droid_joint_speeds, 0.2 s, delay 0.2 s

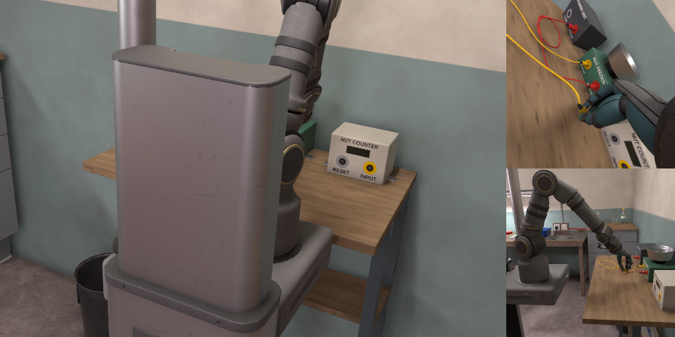R joints 17 17 30 125 39 4 -64, 474 117 886, 7 -7 -99, 84 54 2, 8, tips 13 30 105, 18 51 106, 3 50 105. Torso joints 523. Base. Camera -707 -319 1381, 84 37 -40, 43 -90 7

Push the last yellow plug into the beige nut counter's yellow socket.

[0.39, 0.47, 0.02, -0.60, -0.31, 0.78, -0.71, 1.00, 0.000, 0.000, 0.000, 0.000, 0.000, 0.000, 0.000, 0.000, 0.000, 0.000, 0.000, 0.000, 0.00]
